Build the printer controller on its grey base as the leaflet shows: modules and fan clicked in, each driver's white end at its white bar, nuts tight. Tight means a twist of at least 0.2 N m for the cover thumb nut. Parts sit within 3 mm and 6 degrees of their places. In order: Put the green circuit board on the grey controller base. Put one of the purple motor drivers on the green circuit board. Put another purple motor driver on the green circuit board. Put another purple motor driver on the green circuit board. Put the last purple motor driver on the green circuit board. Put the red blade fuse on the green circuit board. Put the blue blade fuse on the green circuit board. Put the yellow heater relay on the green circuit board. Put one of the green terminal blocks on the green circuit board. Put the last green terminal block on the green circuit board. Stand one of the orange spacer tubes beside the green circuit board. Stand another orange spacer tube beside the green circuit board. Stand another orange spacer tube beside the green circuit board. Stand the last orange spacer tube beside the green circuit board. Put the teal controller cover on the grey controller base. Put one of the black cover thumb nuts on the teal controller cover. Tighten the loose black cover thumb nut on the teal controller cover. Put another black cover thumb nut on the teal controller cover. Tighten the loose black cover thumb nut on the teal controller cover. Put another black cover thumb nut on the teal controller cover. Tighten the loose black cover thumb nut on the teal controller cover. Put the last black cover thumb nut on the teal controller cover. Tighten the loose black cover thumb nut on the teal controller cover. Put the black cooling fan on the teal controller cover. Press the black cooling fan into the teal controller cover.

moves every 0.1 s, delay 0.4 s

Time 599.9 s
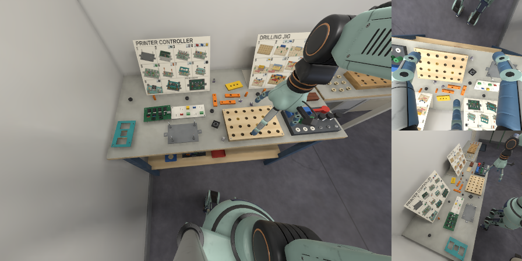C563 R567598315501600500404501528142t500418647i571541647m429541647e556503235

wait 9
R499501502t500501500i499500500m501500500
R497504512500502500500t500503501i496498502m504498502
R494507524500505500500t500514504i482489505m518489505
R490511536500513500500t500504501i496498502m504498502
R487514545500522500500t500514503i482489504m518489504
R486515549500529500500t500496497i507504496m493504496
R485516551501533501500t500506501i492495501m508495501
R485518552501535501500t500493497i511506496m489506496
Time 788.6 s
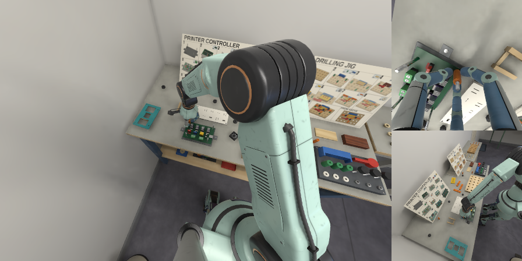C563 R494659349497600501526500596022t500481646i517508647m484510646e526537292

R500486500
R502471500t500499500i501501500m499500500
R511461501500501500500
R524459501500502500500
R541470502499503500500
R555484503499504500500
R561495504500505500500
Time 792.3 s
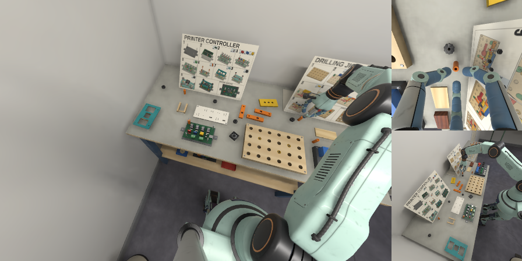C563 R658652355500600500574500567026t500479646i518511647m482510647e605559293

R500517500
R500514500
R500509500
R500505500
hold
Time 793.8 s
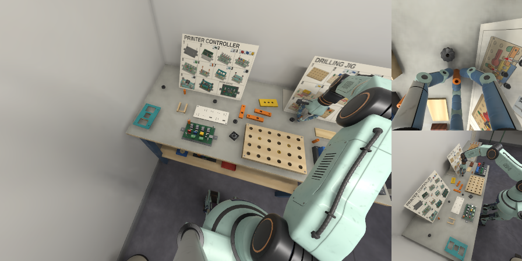C563 R657662354500600500574500567014t500484647i513508647m487507647e606563295

Rt500510495i488493493m512493492
hold
Rt500509496m510494495
hold
hold
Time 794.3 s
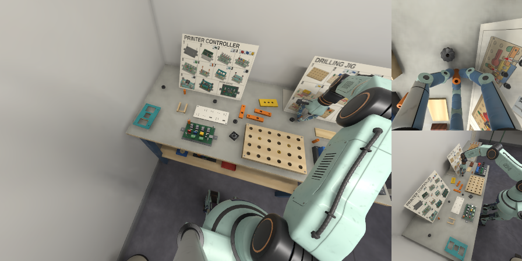C563 R657662354500600500574500567010t500486647i512507646m490506646e606563295

R500494500
R500486500
R499476500
R498468500
R490461499500498500500
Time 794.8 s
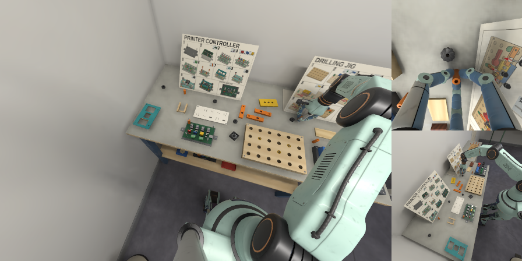C563 R657662354500600500574500567010t500486647i511507646m490506647e606563295

R479459497500496500500
R463468495500495500500
R451481494499494500500i490493494m511494494
R446492494499493500500
R444498493499492501500
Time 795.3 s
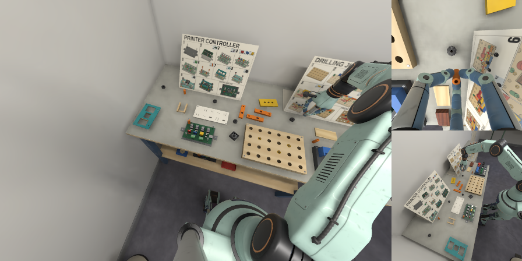C563 R654646354500600500572499569010t500486647i511507646m490506647e603555292

R445500493499491501500
R443500493500490501500
R443500493500490501500
R444500493500490500500
R443500493499490500500i491492494
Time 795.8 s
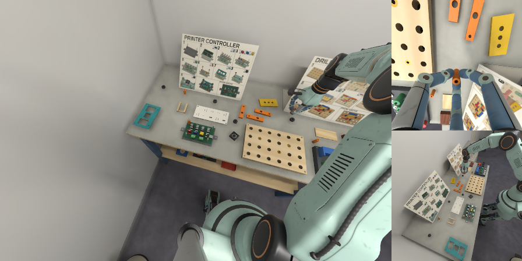C563 R627639351501600500563500578010t500486647i511507646m490506647e588536287

R444499493499490501500
R443500493500489501500
R445500493500489501500
R443500493499489501500
R444500493499490501500
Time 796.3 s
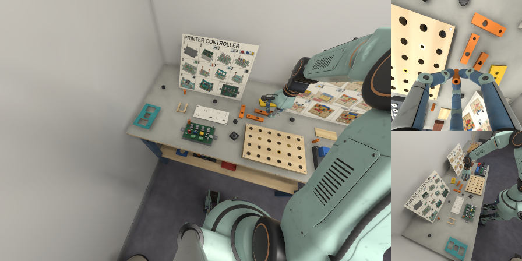C563 R595639347501600500547500588010t500486647i511506646m490506647e573525282

R443500493500490501500
R444500493500491501500
R444500492500492500500
R444500492500492500500
R447501494500493501500
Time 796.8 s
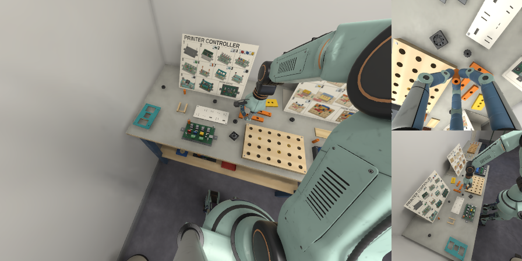C563 R565639344501600500528500596010t500486647i511506646m490505647e560520279

R452503494499494501500
R467510496499496501500
R483516498500497501500
R495512500
hold
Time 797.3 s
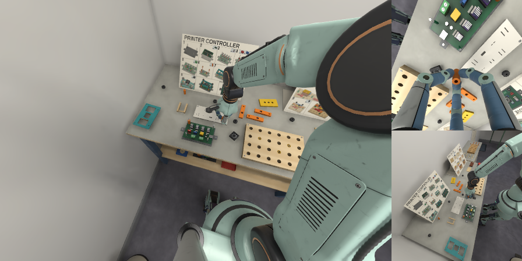C563 R535639340501600500513500599010t500486647i511506646m490505647e549519277

hold
hold
R498502499499500500500
R497504498498500500500
R498504499
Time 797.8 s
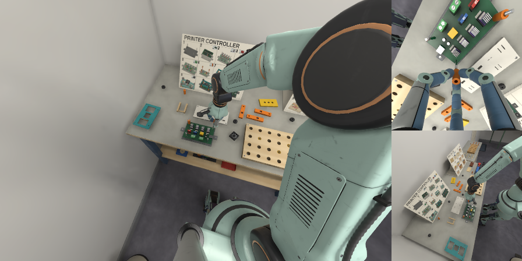C563 R528644340501600500510500600010t500486647i511506646m490505647e544521280

R500502500
R501502501
R502502501
R501502501
hold
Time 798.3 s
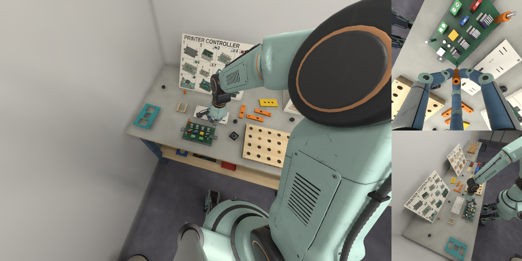C563 R527645339501600498510502600010t500486647i511506646m490505647e544522281

R499502500m510493494
R499502499
hold
hold
hold
